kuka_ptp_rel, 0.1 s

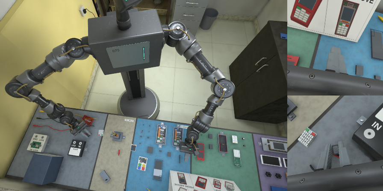R joints 53 73 -115 103 6 -8 -116, 408 -413 29, 50 37 -79, 60 -80 0, 16. L joints 72 35 -115 77 -8 -23 -77, 696 247 85, 68 -23 -70, -32 -95 0, 0. Torso joints 856. Base. Camera 644 2 1113, -40 5 -91, 17 98 -3

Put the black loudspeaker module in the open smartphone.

R: PTP_REL {A1 0.51, A2 -0.76, A3 0.45, A4 2.45, A5 -1.60, A6 -1.87, A7 -0.32}
R: GRIP(15.1)
L: PTP_REL {A1 -0.01, A2 -0.07, A3 0.01, A4 -0.13, A5 -0.04, A6 0.08, A7 0.02}
L: GRIP(0.5)
